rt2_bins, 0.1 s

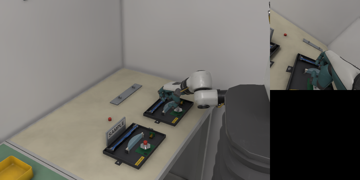R 348 -399 849, 22 -14 -97, 80 -55 26, 11, tips 18 28 106, 18 65 108, 6 43 73, -10 40 65, -22 39 59. Base. Camera 217 608 1477, 23 -85 -48, -97 -25 -1

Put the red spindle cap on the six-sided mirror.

0 141 134 129 125 126 139 227 128 128 128 128 128 128 128 128 128 128 128 128 128 128 128 128 128 128
